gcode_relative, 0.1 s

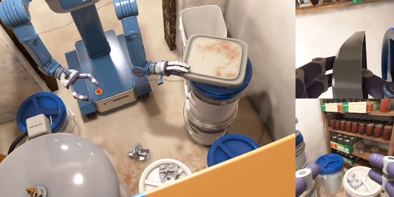R 588 -78 867, 75 63 -20, 65 -76 0, 66, tips 0 -42 146, 12 40 146, -12 40 146. L 655 364 863, 57 79 22, -1 27 -96, 6, tips 0 11 144, 12 -14 145, -12 -10 144. Camera 1345 49 2024, -47 8 -88, 33 94 -9

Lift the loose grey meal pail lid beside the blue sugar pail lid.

T1 G91 G1 X0.0 Y0.0 Z0.0 A0.0 B0.0 C0.0 S65.5
T2 G91 G1 X0.0 Y0.9 Z-10.6 A0.3 B0.2 C0.2 S0.0
